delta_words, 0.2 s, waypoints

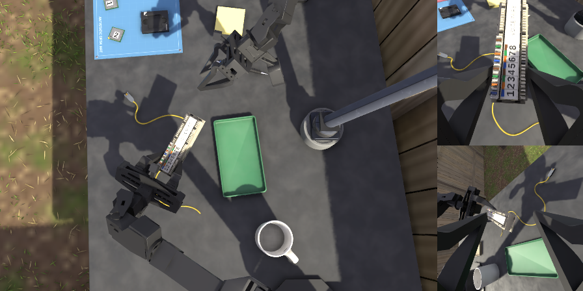R -33 804 305, -72 54 -44, 4 66 75, 60. L -112 886 144, 38 63 68, 87 0 -49, 41. Camera 1836, 0 98 20, 100 0 0

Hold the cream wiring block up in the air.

R left 2 up 2 near 1 tipleft 1 L close 10
